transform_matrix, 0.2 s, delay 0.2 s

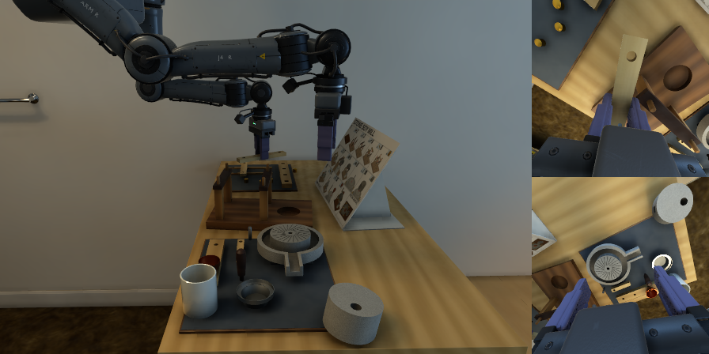R 631 -119 314, 0 0 -100, 0 -100 0, 94. L 381 281 179, 0 1 -100, 67 -74 -1, 25. Base. Camera 700 -951 528, -23 92 -32, 97 24 -1
right matrix: 1.000 0.000 -0.001 0.631 0.000 -1.000 -0.001 -0.119 -0.001 0.001 -1.000 0.314; gripper: 0.094
left matrix: 0.739 0.674 -0.001 0.381 0.674 -0.739 0.009 0.281 0.005 -0.007 -1.000 0.179; gripper: 0.025
base: 0.000 0.000 0.000

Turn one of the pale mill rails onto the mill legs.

right matrix: 1.000 0.000 0.000 0.631 0.000 -1.000 0.000 -0.119 0.000 0.000 -1.000 0.314
left matrix: 0.907 0.422 0.000 0.373 0.422 -0.907 0.004 0.185 0.002 -0.003 -1.000 0.203; gripper: 0.001
